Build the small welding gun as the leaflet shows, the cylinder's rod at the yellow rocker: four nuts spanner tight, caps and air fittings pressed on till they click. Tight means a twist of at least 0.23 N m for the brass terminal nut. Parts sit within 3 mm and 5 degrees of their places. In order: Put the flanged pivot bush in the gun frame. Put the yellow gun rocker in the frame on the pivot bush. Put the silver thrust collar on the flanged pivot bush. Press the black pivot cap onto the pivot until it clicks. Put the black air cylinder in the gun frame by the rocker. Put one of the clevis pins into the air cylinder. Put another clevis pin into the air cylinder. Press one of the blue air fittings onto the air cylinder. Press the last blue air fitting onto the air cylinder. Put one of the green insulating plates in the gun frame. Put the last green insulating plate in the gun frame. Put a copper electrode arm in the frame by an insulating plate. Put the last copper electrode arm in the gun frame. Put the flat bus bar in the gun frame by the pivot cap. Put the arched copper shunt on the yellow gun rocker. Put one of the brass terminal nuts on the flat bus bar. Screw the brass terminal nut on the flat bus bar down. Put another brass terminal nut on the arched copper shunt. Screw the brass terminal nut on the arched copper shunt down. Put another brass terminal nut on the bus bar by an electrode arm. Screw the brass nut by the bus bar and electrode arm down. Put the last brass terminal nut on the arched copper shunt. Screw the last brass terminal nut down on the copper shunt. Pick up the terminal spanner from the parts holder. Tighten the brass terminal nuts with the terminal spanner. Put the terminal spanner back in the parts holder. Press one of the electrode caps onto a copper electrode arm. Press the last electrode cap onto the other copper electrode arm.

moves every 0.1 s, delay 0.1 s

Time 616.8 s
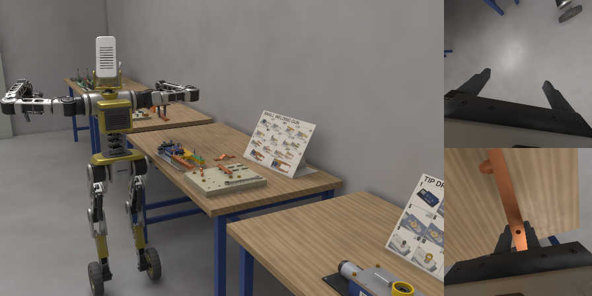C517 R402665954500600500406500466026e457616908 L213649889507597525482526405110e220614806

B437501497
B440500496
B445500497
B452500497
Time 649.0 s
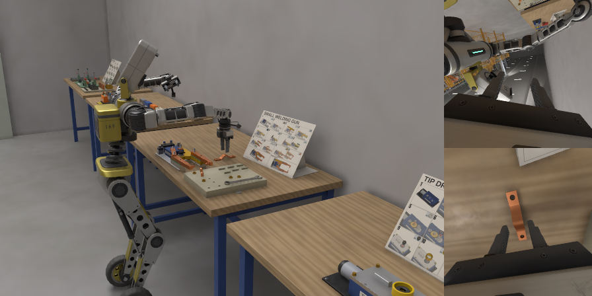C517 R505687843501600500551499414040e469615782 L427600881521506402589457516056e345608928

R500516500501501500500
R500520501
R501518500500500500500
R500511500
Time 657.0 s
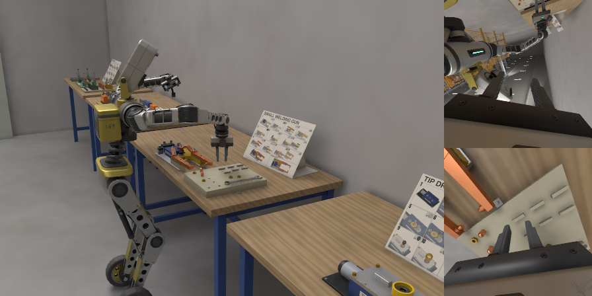C517 R503678771499600500597501524031e462605713 L427600881521506402589457516056e345607928

R523505472500468499500
R523504472500468499500
R523504472500468500500e499503498
R522505472500468500500e500501500
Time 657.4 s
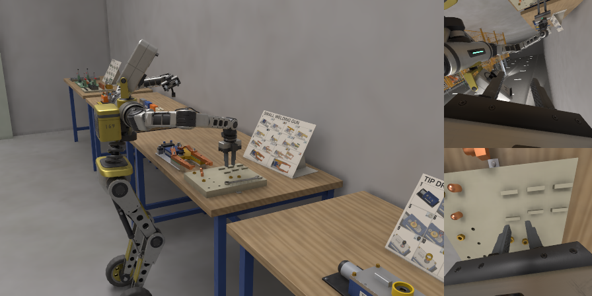C517 R513680758500600500574500567031e461607711 L427600881521506402589457516056e345608928

R521504474500470500500e501503501
R518504477499474500500
R511502487499484499500
R504501496500494499500
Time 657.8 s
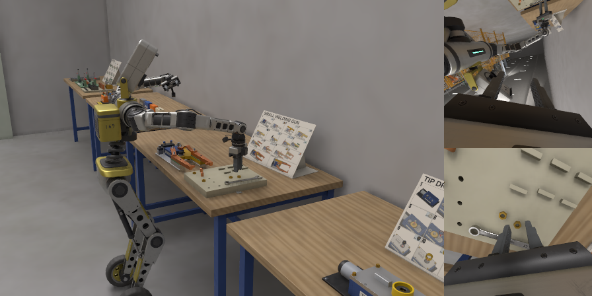C517 R521682747499600500541500591031e462609712 L427600881521506402589457516056e345608928

L500500500
R500500500
hold
hold
R499507500500498500500
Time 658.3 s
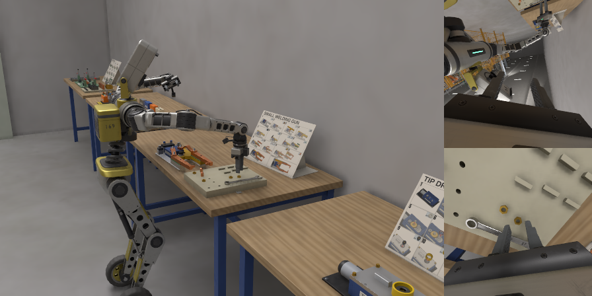C517 R522682747500600500539500592031e462609712 L427600881521506402589457516056e345608928

R499514501500497500500
R499517501
R500515501500499500500
R500509500
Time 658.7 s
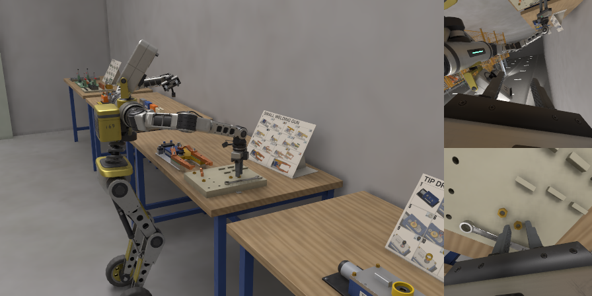C517 R522688747500600500536500593031e462611712 L427600881521506402589457516056e345608928

R500503500
hold
R500500500500500500469
hold
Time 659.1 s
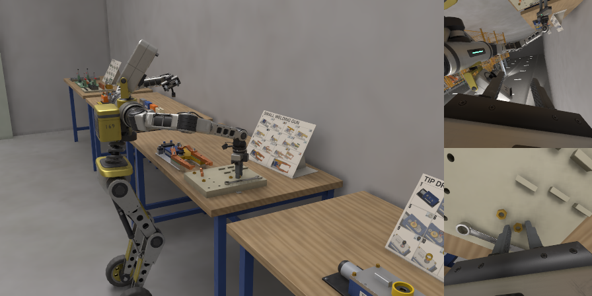C517 R521689747500600500536500593022e462612712 L427600881521506402589457516056e345608928

hold
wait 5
R501500500
hold
hold
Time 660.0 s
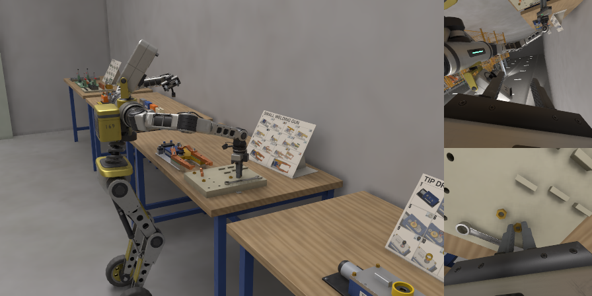C517 R522689747500600500536500593016e463612713 L427600881521506402589457516056e345608928

hold
R496487504500498500500
R491476509500495500500
R482480518500489500500
R474490525500484501500
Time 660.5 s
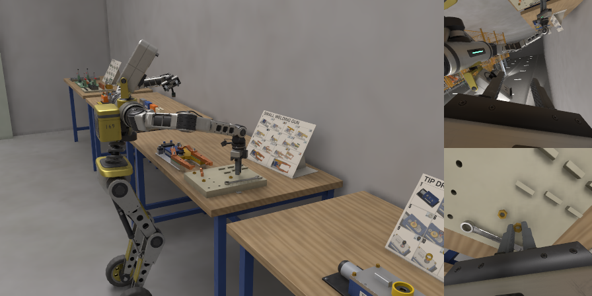C517 R519683750500600500530500595016e461609710 L427600881521506402589457516056e345608928

R471495528500482501500
R471496529500482500500
R470496529500482500500e501493503
R470496529500482500500
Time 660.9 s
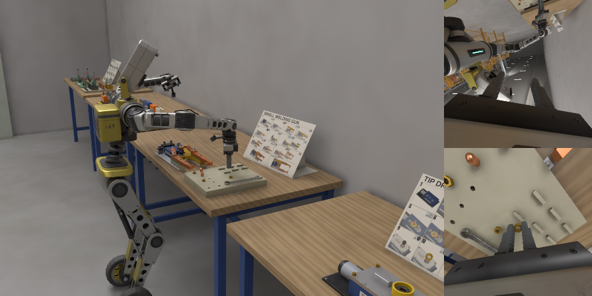C517 R506680763500600500503500600016e460607710 L427600881521506402589457516056e345608928

R471496529500482501500
R471496529500482501500
R470496529500483501500
R470496529500483500500
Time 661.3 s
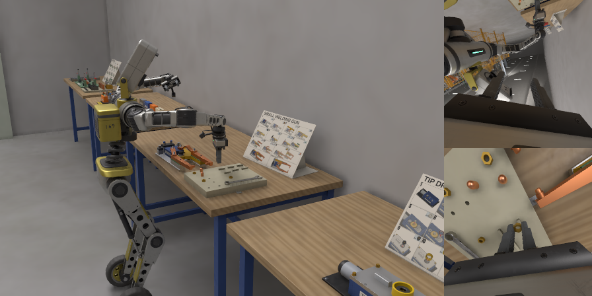C517 R493678776500600500476500597016e462605714 L427600881521506402589457516056e345608928

R471496529500482500500e508492516
R471496529500482500500e508491517
R471496529500482501500e509493520
R471496529501482501500e509494522
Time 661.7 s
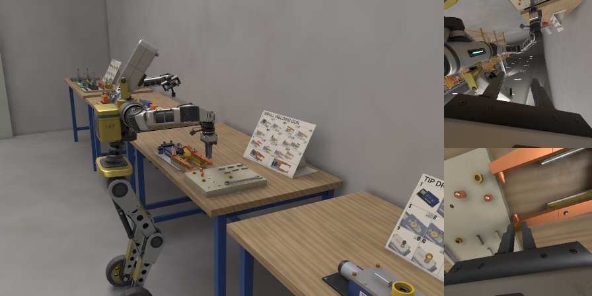C517 R480677789500600499450501587016e466602722 L427600881521506402589457516056e345608928

R471496529501482500500
R470496529500482500500
R470495529500482500500
R471496529500483501500
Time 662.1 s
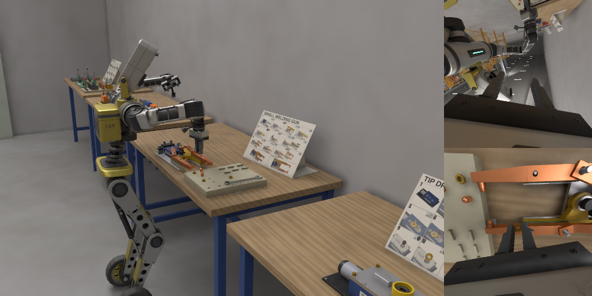C517 R466675802500600499428501569016e470599734 L427600881521506402589457516056e345607928

R471496529500483501500e505493534
R471496529500482500500
R471495529500482500500
R471496529501482500500
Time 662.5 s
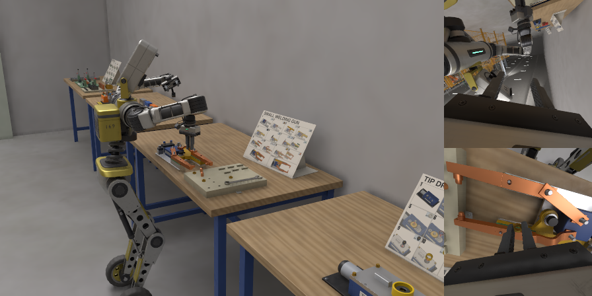C517 R453673814500600499412501547016e472597750 L427600881521506402589457516056e345608928

R471496529501482500500
R471496529500482500500
R471497529500482501500e494497538
R472500528500483501500
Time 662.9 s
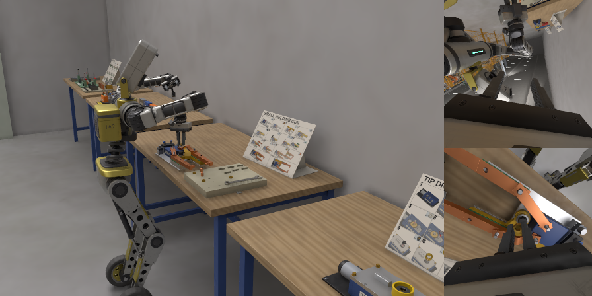C517 R438671829500600499402500518016e470596768 L427600881521506402589457516056e345608928

R476504524501486500500
R481507518501489500500
R490505510500493500500
R496502504
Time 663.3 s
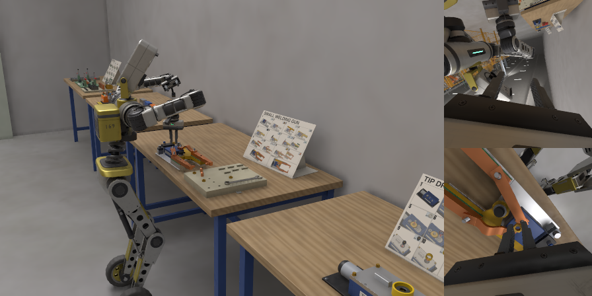C517 R430673837500600500400500501016e467598779 L427600881521506402589457516056e345607928

R499501501
hold
hold
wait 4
R500504500501500500500
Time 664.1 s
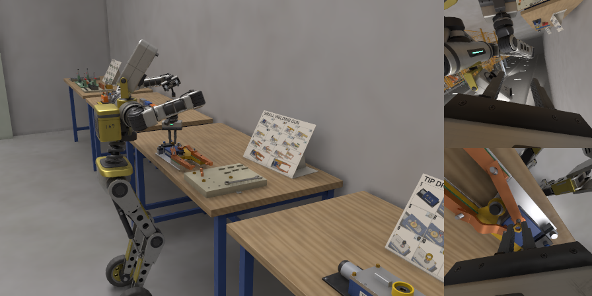C517 R430673837500600499400500500016e467598779 L427600881521506402589457516056e345607928

R500509500
R499509500
R499507500
R500507499
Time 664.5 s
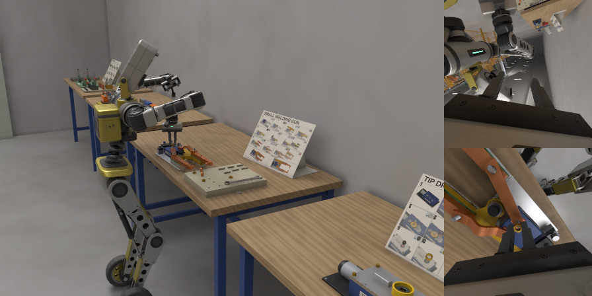C517 R430676837500600500400500500016e468600780 L427600881521506402589457516056e345607928

R500507500
R500504500
hold
hold
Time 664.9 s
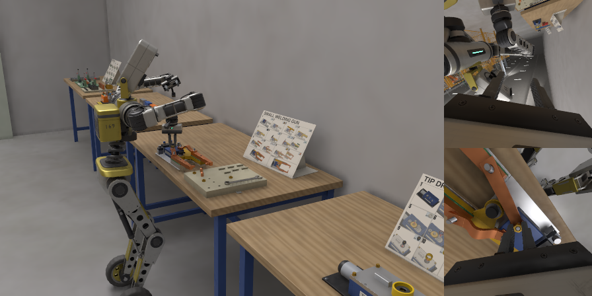C517 R430678837500600500400500500016e468601780 L427600881521506402589457516056e345607928

R500501500500521500500
R500501500500543500500e498494501
R500501500500550500500
R501501500500550500500
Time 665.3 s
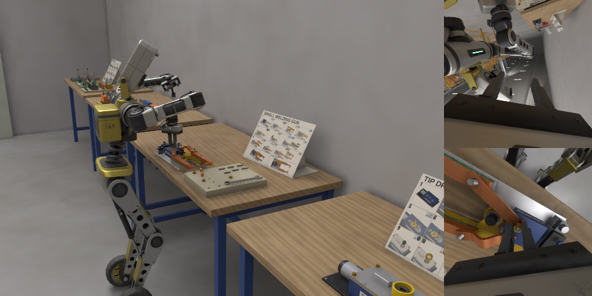C517 R430678837500600500418500557016e467599780 L427600881521506402589457516056e345608928

R501501500500551500500e497492502
R501501500500551500500
R501501500500551500500
R501501500500551500500
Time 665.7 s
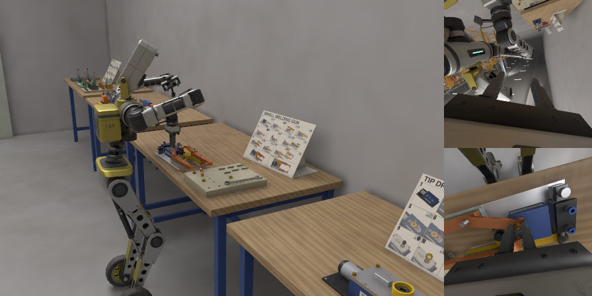C517 R430678837500600500472500596016e466596781 L427600881521506402589457516056e345607928

R501501499500550500500e496491502
R501501499500550500500
R501501499500551500500
R501501499500551500500
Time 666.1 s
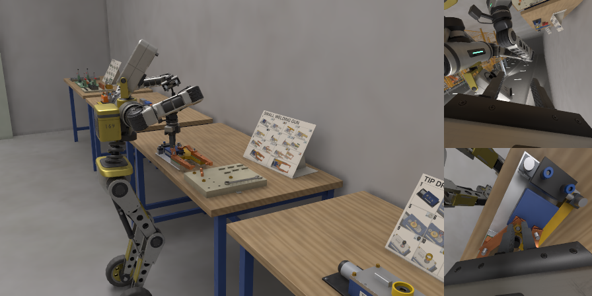C517 R430678837500600500547500588016e464593782 L427600881521506402589457516056e345607928

R501501499500550500500e494489503
R501501499499550500500
R501501499499551500500
R501501499500551500500
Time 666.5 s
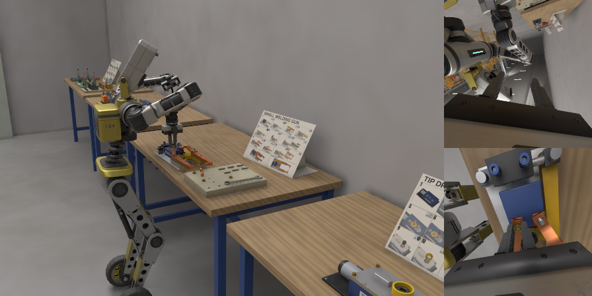C517 R430679837500600500595500530016e462588783 L427600881521506402589457516056e345607928

R501501499500550500500
R500501499499550500500e490487505
R500501499499551500500
R500500499500551500500
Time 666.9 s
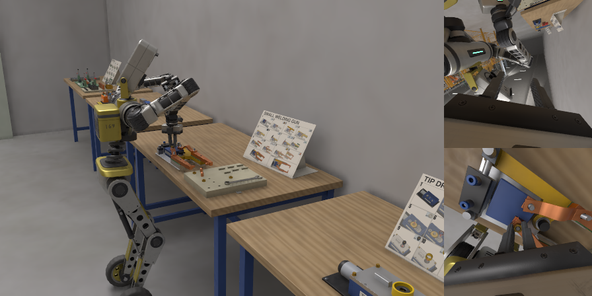C517 R430679837500600500589500455016e458583785 L427600881521506402589457516056e345608928

R500500499500550500500
R500500499499550500500
R500500499499550500500
R500500499500550500500
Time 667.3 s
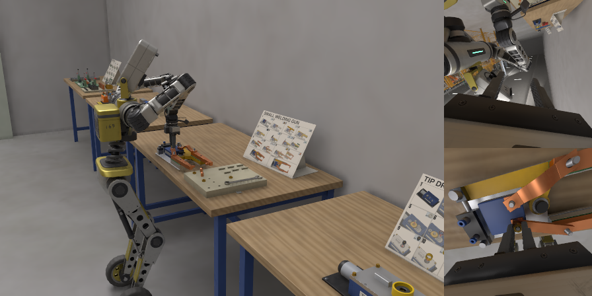C517 R430679837500600500533500406016e453578787 L427600881521506402589457516056e345608928

R500500499500551500500
R500500499499551500500e481485508
R500500499500550500500
R500500499500546500500
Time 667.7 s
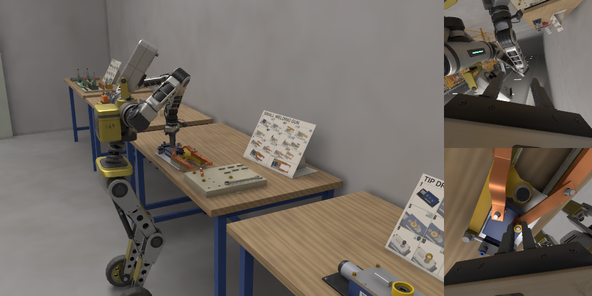C517 R430679837500600501457501410016e445571790 L427600881521506402589457516056e345608928

R500500499499529500500
hold
R500500499500501500500
hold
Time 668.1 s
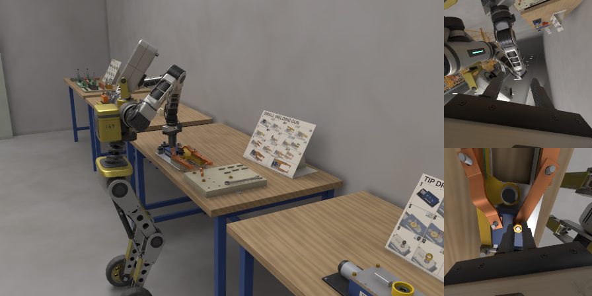C517 R430679837500600501435500424016e442569791 L427600881521506402589457516056e345608928

hold
R500499500500495500510
R500499500500487500509
R500499500500471500500
R500499500499456500500
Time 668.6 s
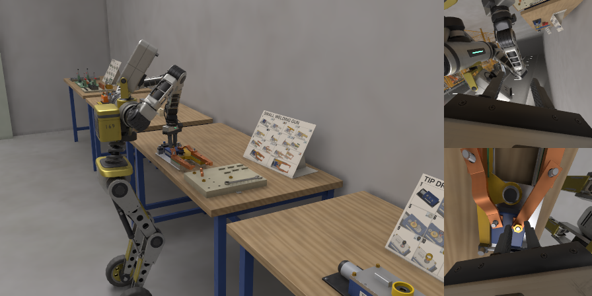C517 R430678837500600500454500411025e445571790 L427600881521506402589457516056e345608928

R500500500500449500500
R500500501500448500500
R500500500500449500500
R500500500500449500500
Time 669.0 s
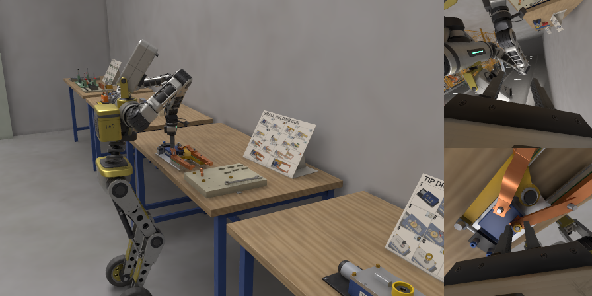C517 R430678837500600500521500402025e453577787 L427600881521506402589457516056e345608928

R500500500500448500500
R500500501500448500500
R500500500500449500500
R500500500500449500500
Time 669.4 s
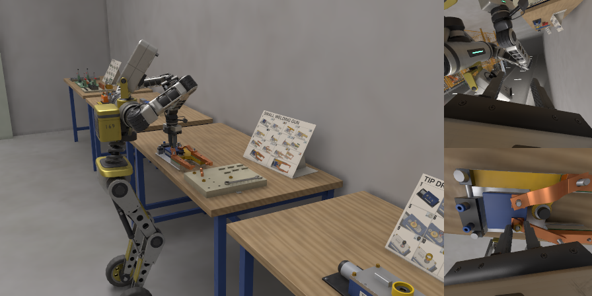C517 R430678837500600500585500447025e459584784 L427600881521506402589457516056e345608928

R500500500500448500500
R500500500500448500500e507510497
R500500500500449500500
R500500500500449500500
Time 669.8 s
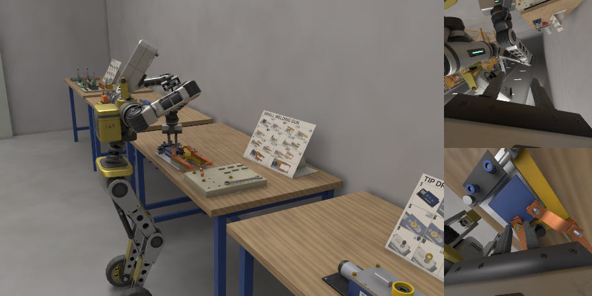C517 R430678837500600500597500523025e462589783 L427600881521506402589457516056e345607928

R500501500500449500500
R500501500500448500500e504508498
R500500500500448500500
R500500500500449500500
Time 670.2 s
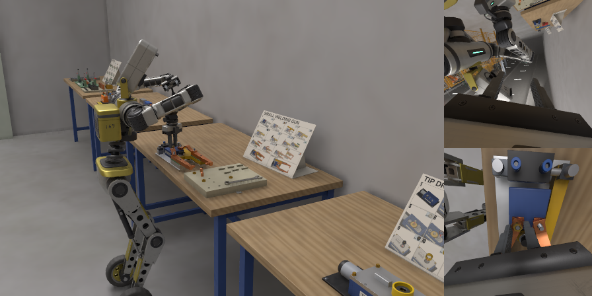C517 R430678837500600500544500590025e464593782 L427600881521506402589457516056e345608928

R500500500499449500500
R500500500499448500500
R500500500500448500500e503506498
R499500500500448500500
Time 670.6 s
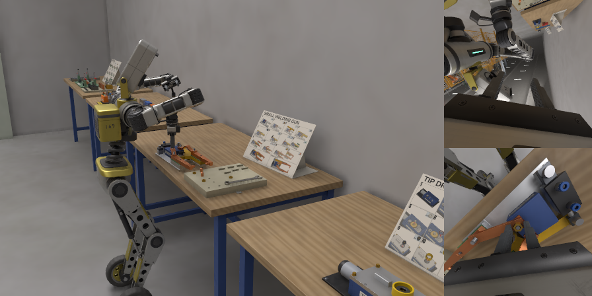C517 R430678837500600500476500597025e466597781 L427600881521506402589457516056e345608928

R500500500500449500500
R500500501500449500500
R500500500500448500500e502505499
R500500500500452500475
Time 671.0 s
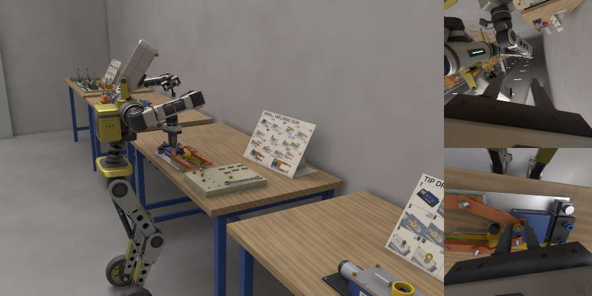C517 R430678837500600500414500551025e467600780 L427600881521506402589457516056e345607928

R500500500500472500500
R500500500500497500500
R500500500500523500500
R500500500500543500500
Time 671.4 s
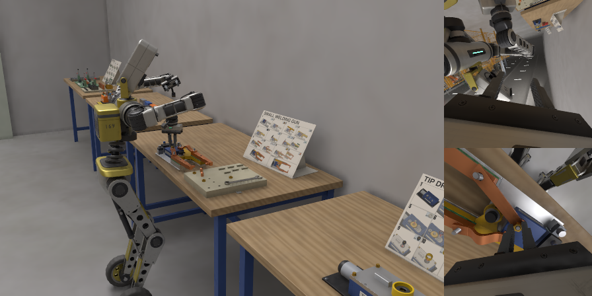C517 R430678837500600500404500527016e468600780 L427600881521506402589457516056e345607928

R500500500500550500500e497492502
R500500500500551500500
R500500500500551500500
R501500500500552500500e497492501
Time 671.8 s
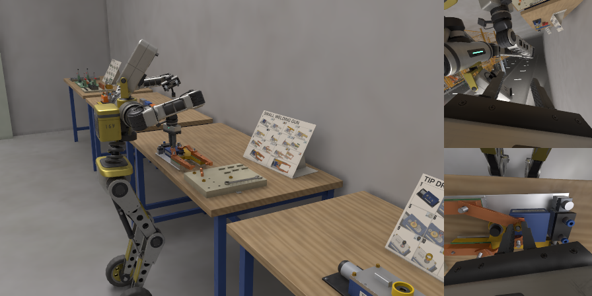C517 R430678837500600500448500586016e466598781 L427600881521506402589457516056e345607928

R500500500500552500500
R500500500500551500500
R500500500500551500500e496491502
R500500500500551500500
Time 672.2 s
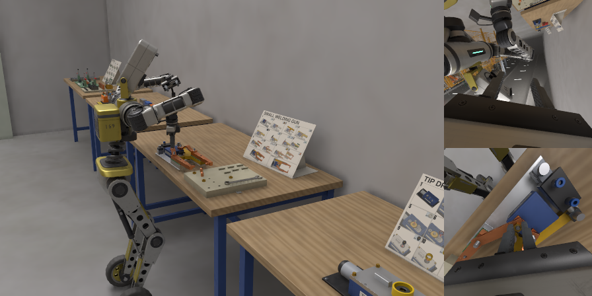C517 R430678837500600500524500597016e465594782 L427600881521506402589457516056e345607928

R500500500500551500500
R501500500500552500500e494488502
R500500500500552500500
R500500500500551499500
